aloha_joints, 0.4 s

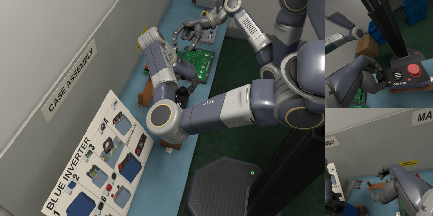R joints 11 -4 29 115 56 -84 1, 411 -231 252, 20 74 -64, 97 -25 0, 50, tips 15 14 124, 24 79 125, 6 80 125, -10 40 66, -21 39 60. L joints 2 60 -74 67 92 -98 -99, 362 -50 201, 0 1 -100, 95 31 1, 33, tips 15 -23 125, 24 -71 126, 6 -71 125, -10 -40 66, -22 -39 59. Torso joints 687. Base. Camera 253 622 950, 16 -59 -79, -96 -29 2
[0.036, 1.047, -1.294, 1.167, 1.613, -1.712, -1.723, 0.34, 0.015, -0.023, 0.125, 0.024, -0.071, 0.126, 0.006, -0.071, 0.125, -0.010, -0.040, 0.066, -0.022, -0.039, 0.059, 0.191, -0.076, 0.504, 1.999, 0.984, -1.470, 0.021, 0.52, 0.015, 0.014, 0.124, 0.024, 0.079, 0.125, 0.006, 0.080, 0.125, -0.010, 0.040, 0.066, -0.021, 0.039, 0.060, 0.687, 0.000, 0.000, 0.000]

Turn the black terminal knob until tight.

[0.375, 0.848, -1.338, 1.567, 1.343, -1.355, -0.949, 0.35, 0.015, -0.023, 0.125, 0.024, -0.071, 0.126, 0.006, -0.070, 0.125, -0.010, -0.040, 0.066, -0.022, -0.039, 0.060, 0.191, -0.076, 0.504, 1.999, 0.984, -1.470, 0.021, 0.52, 0.015, 0.015, 0.124, 0.024, 0.079, 0.125, 0.006, 0.080, 0.125, -0.010, 0.040, 0.065, -0.021, 0.039, 0.060, 0.687, 0.000, 0.000, 0.000]
